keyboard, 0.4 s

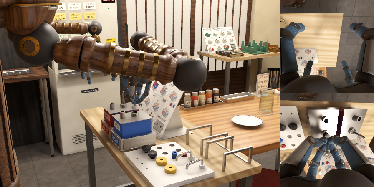R -32 446 1385, -10 97 23, 36 -18 92, 3, tips 0 -11 179, 12 0 178, 0 12 179, -11 0 179. L -255 445 1819, 1 100 -1, -93 1 36, 176, tips 0 98 179, 97 0 179, 0 -98 179, -98 0 179. Base. Camera 639, -1 29 96, 100 2 0

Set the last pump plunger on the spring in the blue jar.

R> f5 x3
